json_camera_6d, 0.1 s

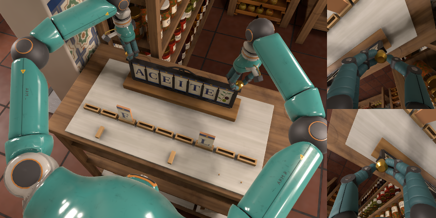R 266 -91 902, 3 50 87, -95 27 -13, 18, tips 0 -19 145, 12 17 146, -12 16 146. L -131 -216 987, 3 50 87, -54 -72 43, 18, tips 0 19 145, 12 -18 147, -12 -16 146. Base. Camera 941, -2 -50 -86
{"right": {"position": [0.266, -0.091, 0.902], "rotation": [0.297, 0.823, -0.484, -0.955, 0.270, -0.126], "gripper": 0.018, "thumb": [0.000, -0.019, 0.145], "index": [0.012, 0.017, 0.146], "middle": [-0.012, 0.016, 0.146]}, "left": {"position": [-0.131, -0.216, 0.987], "rotation": [-0.840, 0.481, -0.250, -0.542, -0.723, 0.428], "gripper": 0.018, "thumb": [0.000, 0.019, 0.145], "index": [0.012, -0.018, 0.147], "middle": [-0.012, -0.016, 0.146]}, "base": [0.000, 0.000, 0.000]}

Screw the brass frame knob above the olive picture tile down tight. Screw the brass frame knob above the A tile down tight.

{"right": {"position": [0.265, -0.090, 0.901], "rotation": [-0.178, 0.855, -0.488, -0.984, -0.140, 0.113], "gripper": 0.003, "thumb": [0.000, 0.005, 0.134], "index": [0.012, -0.002, 0.138], "middle": [-0.012, -0.003, 0.138]}, "left": {"position": [-0.132, -0.216, 0.986], "rotation": [-0.995, 0.097, -0.028, -0.098, -0.862, 0.498], "gripper": 0.004, "thumb": [0.000, 0.000, 0.137], "index": [0.012, -0.002, 0.141], "middle": [-0.012, -0.002, 0.141]}, "base": [0.000, 0.000, 0.000]}
